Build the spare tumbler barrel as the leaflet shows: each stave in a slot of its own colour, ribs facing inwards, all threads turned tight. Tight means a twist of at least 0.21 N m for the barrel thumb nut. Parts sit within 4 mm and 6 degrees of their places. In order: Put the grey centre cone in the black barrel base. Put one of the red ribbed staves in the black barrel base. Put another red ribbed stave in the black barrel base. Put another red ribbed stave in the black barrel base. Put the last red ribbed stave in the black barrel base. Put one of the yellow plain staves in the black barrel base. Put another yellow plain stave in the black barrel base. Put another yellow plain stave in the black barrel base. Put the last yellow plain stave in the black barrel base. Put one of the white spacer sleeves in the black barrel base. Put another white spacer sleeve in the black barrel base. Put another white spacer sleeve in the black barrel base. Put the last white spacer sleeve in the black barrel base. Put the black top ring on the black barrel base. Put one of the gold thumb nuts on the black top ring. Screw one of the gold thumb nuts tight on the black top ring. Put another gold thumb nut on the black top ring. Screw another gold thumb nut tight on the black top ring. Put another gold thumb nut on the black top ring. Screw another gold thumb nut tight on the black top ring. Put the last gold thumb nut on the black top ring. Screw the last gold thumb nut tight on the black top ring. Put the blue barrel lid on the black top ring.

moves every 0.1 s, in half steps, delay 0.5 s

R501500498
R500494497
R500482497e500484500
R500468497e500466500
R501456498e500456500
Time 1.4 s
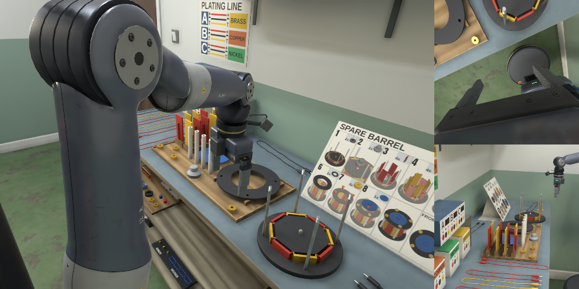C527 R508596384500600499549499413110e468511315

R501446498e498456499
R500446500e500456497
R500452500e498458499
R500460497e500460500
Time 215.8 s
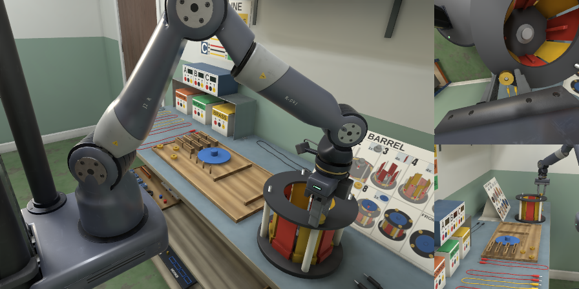C527 R559607364499600500566501575036e490500371

R500500500500546500500
R500500500500592500500
R500500500500610500500
R497500500500610500500
R497500500500610500500
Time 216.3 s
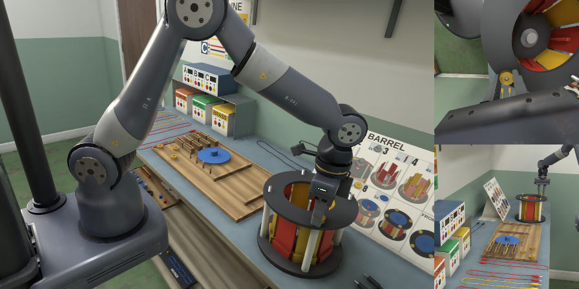C527 R558607363499600500556501583027e490500371

R497500500500612500500
R497500500500610500500
R497500500500610500500
R497500500500610500500
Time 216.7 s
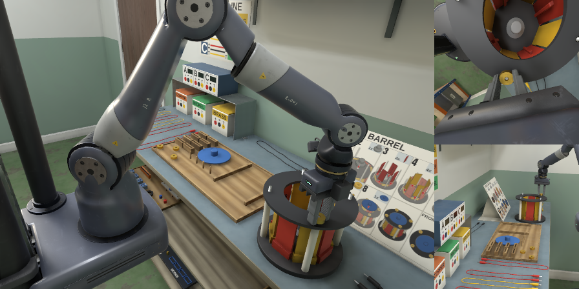C527 R558607364499600500595501533027e490500371

R497500500500610500500
R497500500500610500500
R497500500500612500500
R497500500500612500500
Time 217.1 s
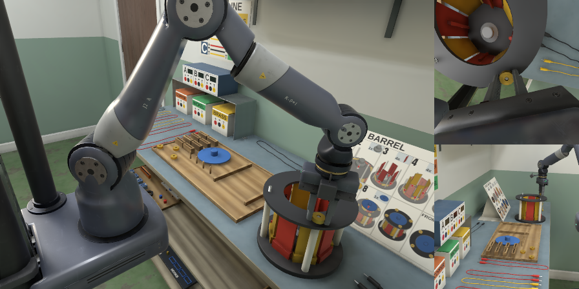C527 R559607364500600500588500452027e490500371

R497500500500612500500
R497500500500612500500
R497500500500610500500
R497500500500610500500
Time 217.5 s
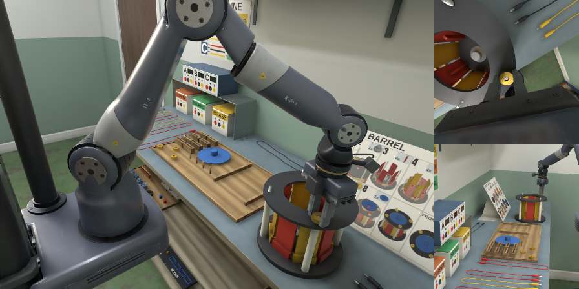C527 R559607363500600500524500403027e490500371

R497500500500610500500
R497500500500610500500
R499500502500610500500
R499500502500610500500
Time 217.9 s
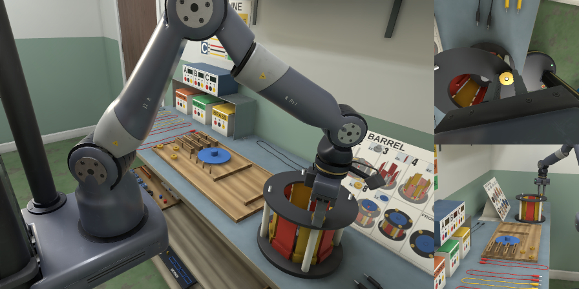C527 R559607363500600500444499417027e490500371

R499500502500610500500
R499500502500610500500
R499500502500610500500
R499500502500610500500
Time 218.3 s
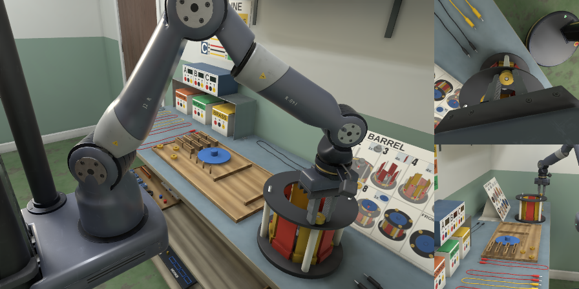C527 R559607363499600500401499486027e490500371

R499500502500606500500
R499500502500584500500
R499500502500556500510
R499500502500528500509
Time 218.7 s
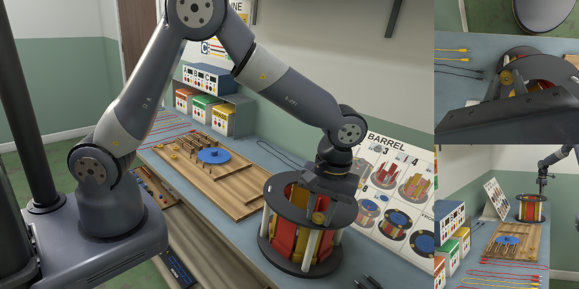C527 R558607363499600500422500563027e490500371

hold
R498498499
R498498499500492500500
R498498499500454500500
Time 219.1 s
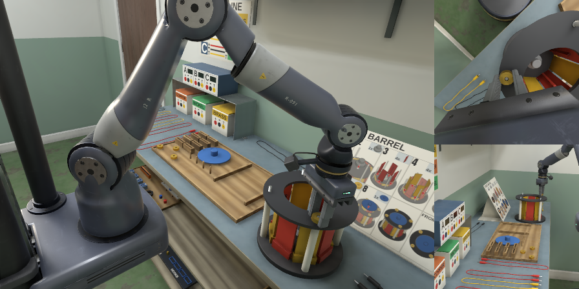C527 R558607363499600500481500598027e490500371

R500498500501412498500
R500498500501392498500
R498500499500390500500
R498500499498390499500
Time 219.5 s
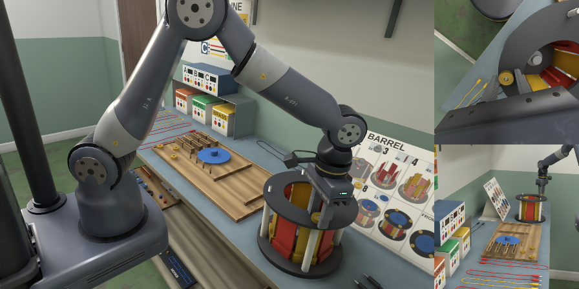C527 R558607364499600500487500599036e490500371

R500498500500390500500
R499498502500390500500
R498500499500390500500
R498500499500388500500
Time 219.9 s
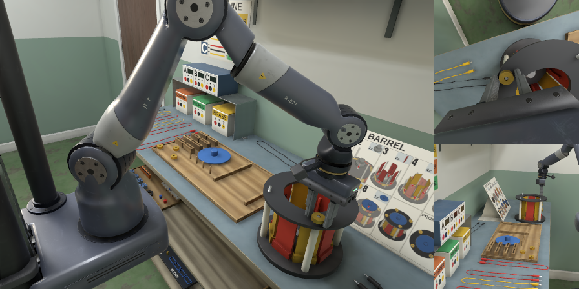C527 R558607364499600500430500572036e490500370

R498498499500388500500
R499498502500390500500
R499498502500390500500
R498500499500390500500
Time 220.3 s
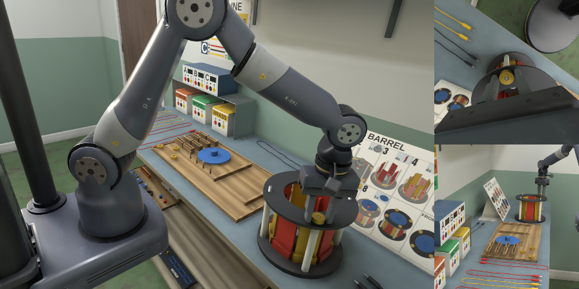C527 R558607364500600500400500498036e490500371

R498500499500390500500
R498500499500390500500
R500498500500388500500
R500498500500390500500
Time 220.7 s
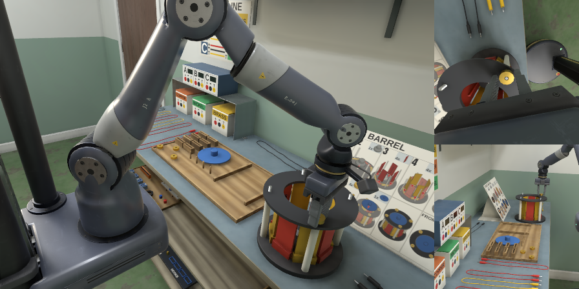C527 R558607364500600500435500424036e490500371

R497500500498388499500
R497500500498390499500
R500498500500390500500
R500498500500390500500
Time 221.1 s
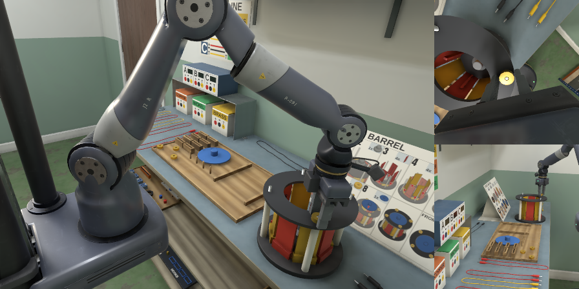C527 R558607364499600500511500401036e490500370

R498500499500388500500
R498500499500390500500
R498500499500390500500
R497498500500388500500
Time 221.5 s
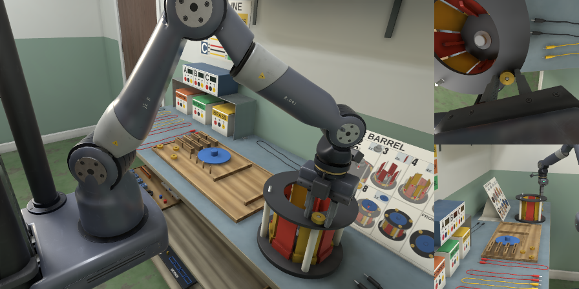C527 R558607364500600500581500441036e490500371

R499498502498394499500
R500498500498418499500
R498500499500444500464
R498500499500472500500
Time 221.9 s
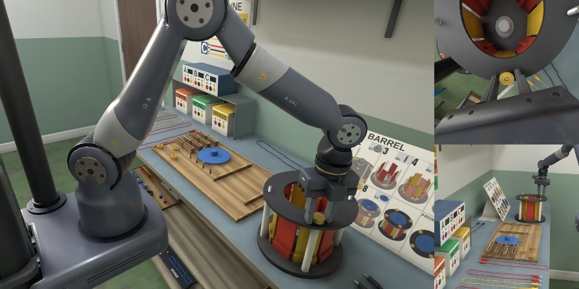C527 R558607363499600500598501520036e490500370

R498498499500492500500
R500498500
hold
hold
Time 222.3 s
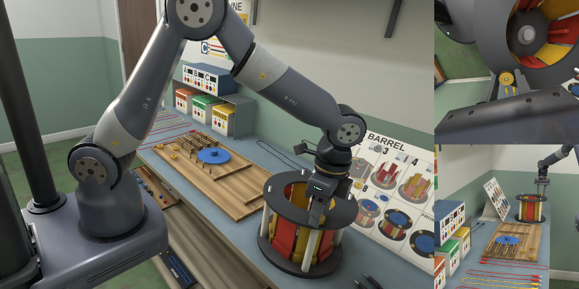C527 R558607364500600499563501578036e490500371

R500498500500546500500
R500498500500592500500
R500498500500608500500
R498498499500610500500
R498498499500612500500
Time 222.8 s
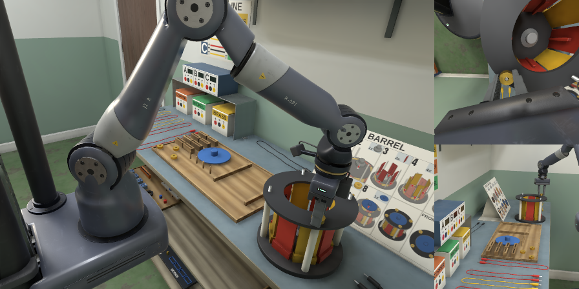C527 R558607364499600499556501583027e490500371

R498498499500612500500
R498498499500610500500
R497498500501610498500
R497498500501610498500
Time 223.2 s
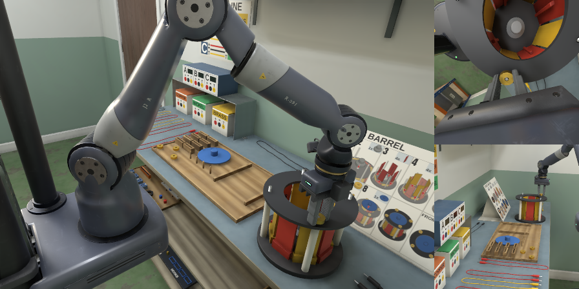C527 R558607364499600499595501533027e490500371

R497498500500610500500
R497498500500612500500
R497498500500610500500
R497498500500610500500
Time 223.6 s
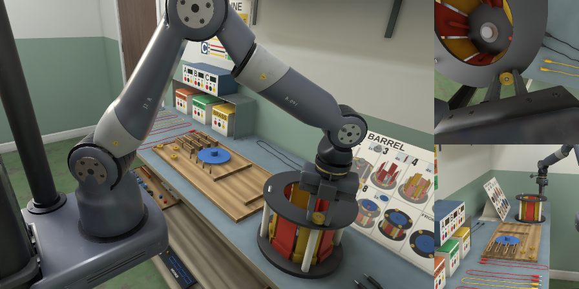C527 R559607364499600500588500452027e490500371

R497498500500612500500
R497498500500610500500
R497498500500610500500
R497498500500612500500
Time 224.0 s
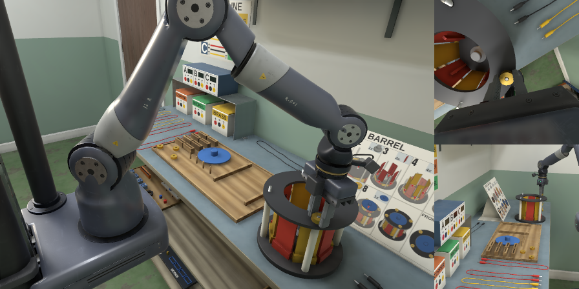C527 R559608363499600500524500403027e490500371

R497498500500612500500
R497498500500610500500
R499498502500612500500
R499498502500612500500
